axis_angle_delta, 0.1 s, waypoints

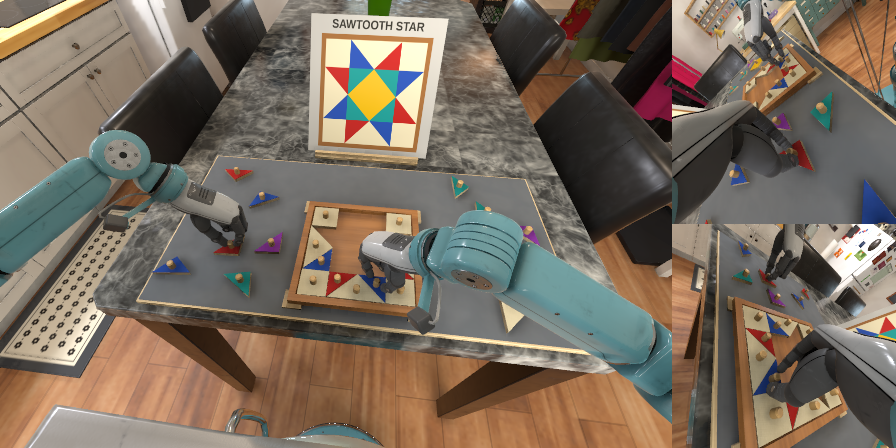R 380 -29 956, 2 1 -100, 65 76 2, 10, tips 16 29 124, 16 64 125, 7 44 68. L 428 253 948, 0 0 -100, -17 98 0, 0, tips 15 -36 124, 16 -58 125, 6 -44 71. Base. Camera 123 10 1418, 62 8 -78, 13 -99 0

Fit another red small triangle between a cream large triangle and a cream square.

right position: 0.0 0.0 0.6; gripper: 1.0; thumb: 0.0 0.0 0.0; index: 0.0 0.0 0.0; middle: -0.1 0.0 0.4
left position: 0.0 0.0 0.9; rotation: -0.32 -0.93 -0.20 0.1; thumb: 0.1 -1.0 -0.3; index: 0.1 1.0 -0.3; middle: 0.0 0.0 -0.2
base: 0.0 0.0 0.0
